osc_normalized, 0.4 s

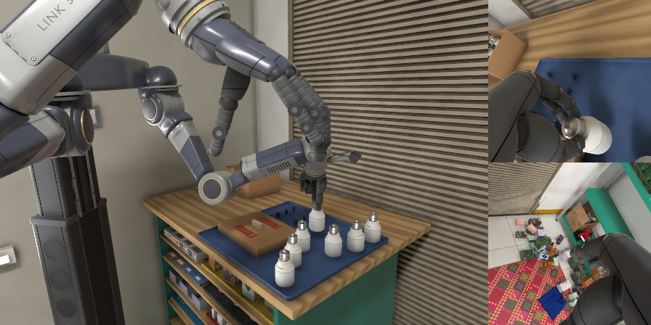R 482 -345 435, 0 0 -100, 100 0 0, 96, tips 15 -12 123, 21 106 124, 4 106 125, -13 107 122, -28 104 102. L 547 240 134, 0 0 -100, 7 -100 -1, 19, tips 15 -30 124, 24 -64 126, 6 -65 125, -10 -40 59, -21 -40 54. Base. Camera 540 -701 510, -22 94 -25, 98 21 -4

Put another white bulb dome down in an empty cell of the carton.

[0.001, -0.002, -0.001, 0.000, 0.000, 0.000, -1.00, 0.000, 0.000, 0.000, 0.000, 0.000, 0.000, 0.000, 0.000, 0.000, 0.000, 0.000, 0.000, 0.000, 0.000, 0.000, -0.128, 0.169, 0.448, -0.001, -0.004, 0.077, 0.91, 0.000, 0.000, 0.000, 0.000, 0.000, 0.000, 0.000, 0.000, 0.000, -0.005, -0.010, -0.014, -0.004, -0.013, -0.023, 0.000, 0.000, 0.000]
